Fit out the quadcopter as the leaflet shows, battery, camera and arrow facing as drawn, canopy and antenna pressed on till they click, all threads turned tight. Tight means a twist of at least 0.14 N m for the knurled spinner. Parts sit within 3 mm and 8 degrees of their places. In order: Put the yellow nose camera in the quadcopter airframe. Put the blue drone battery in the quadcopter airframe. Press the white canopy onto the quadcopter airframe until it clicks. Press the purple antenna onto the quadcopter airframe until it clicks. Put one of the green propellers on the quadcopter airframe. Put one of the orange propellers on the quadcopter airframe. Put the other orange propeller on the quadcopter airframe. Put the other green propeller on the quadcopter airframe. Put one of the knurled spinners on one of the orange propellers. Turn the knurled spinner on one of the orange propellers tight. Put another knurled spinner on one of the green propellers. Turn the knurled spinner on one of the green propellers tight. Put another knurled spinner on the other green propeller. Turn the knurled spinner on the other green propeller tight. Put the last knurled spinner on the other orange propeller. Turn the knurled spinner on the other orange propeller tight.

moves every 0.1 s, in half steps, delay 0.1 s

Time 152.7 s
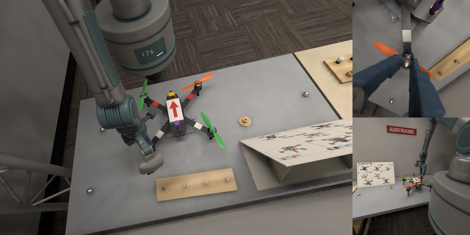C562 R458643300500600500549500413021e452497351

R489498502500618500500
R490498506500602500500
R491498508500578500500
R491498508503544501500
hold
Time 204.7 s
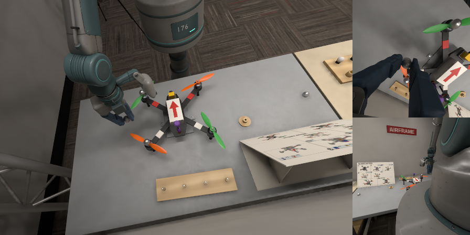C562 R446628322500600500583500556022e461498389

R605478493500426500500
R605484493502426499500
R605486493502426499500
R605490493500424500500
R608492493500424500500
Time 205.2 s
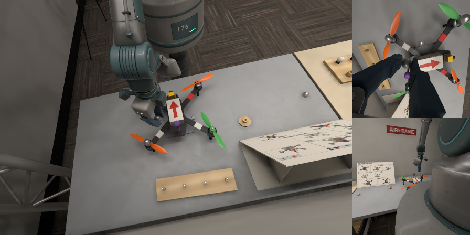C562 R475624319499600501527500596022e477494389

R608494493499426498500
R606498494499426498500
R606506494500428500500
R604514494500432500500
R592530494499444498500
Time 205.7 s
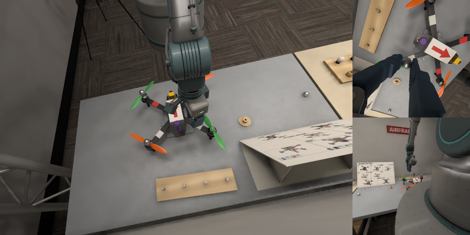C562 R504624317499600500458499591022e493495388

R572544496499460498500
R544550499499478498500
R519546500499492498500
R505532501499498498500
R500518504
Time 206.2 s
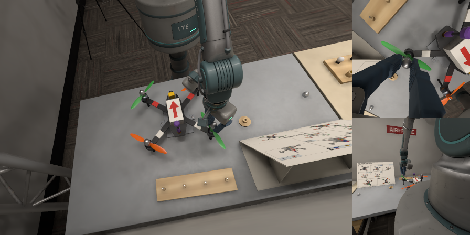C562 R517637316500600500435500576022e502505384

R499506503
hold
hold
hold
R500502504
R499508505
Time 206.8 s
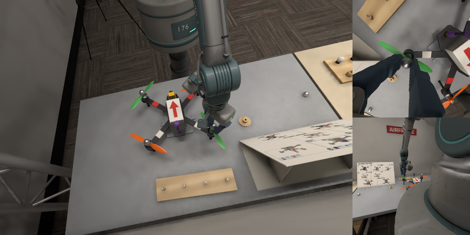C562 R517638316500600500435500576022e502507383

R498510504
R498508504
R499506503
R501506502
hold
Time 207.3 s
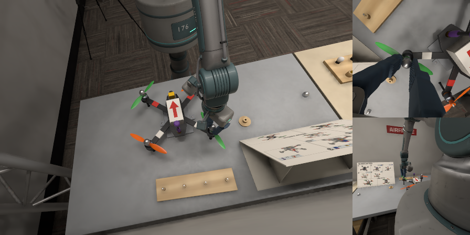C562 R517642316500600500435500576022e502509382

hold
R503500505499528498500
R506500506499560498500
R509500507500588500500
R510500505501606497500
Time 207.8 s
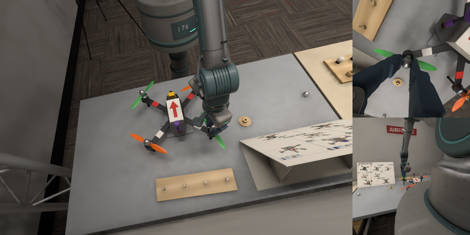C562 R517642316500600500461500592022e503509382

R512500504501614497500
R513500502499616498500
R511500498499616498500
R510500497499616498500
R509500495498616497500
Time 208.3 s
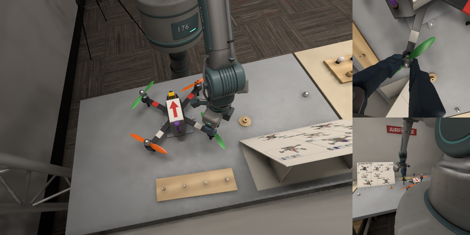C562 R520642316500600500562500578022e505509382

R506500494498616497500
R503500493499616498500
R500500493499616498500
R499500494497616499500
R497500495497616499500
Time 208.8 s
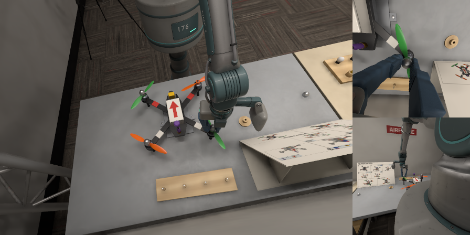C562 R521642313500600500598500481022e505511382

R495500496499616498500
R493500497499618498500
R492500498500618500500
R491500501498616501500
R490500503498616501500
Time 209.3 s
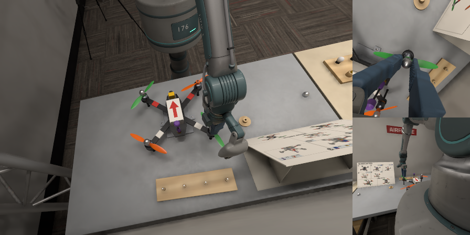C562 R519642311499600500528501404022e504513381

R490500506497616499500
R491500508499616498500
R492500510500614500500
R495500510501598502500
R496500509501574502510
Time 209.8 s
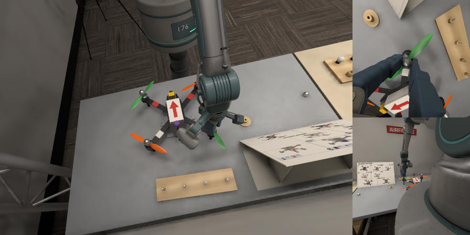C562 R516642312500600500430500429022e502512381

R497500507500542500500
R498502504
hold
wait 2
R499496503
hold
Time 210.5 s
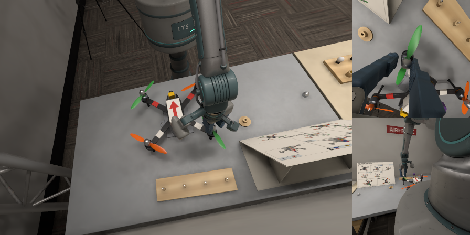C562 R516642312500600501414500449032e502512381

hold
hold
R503498498500460500500
R506498494501420502500
R510498494501396502500
R512498497500386500500
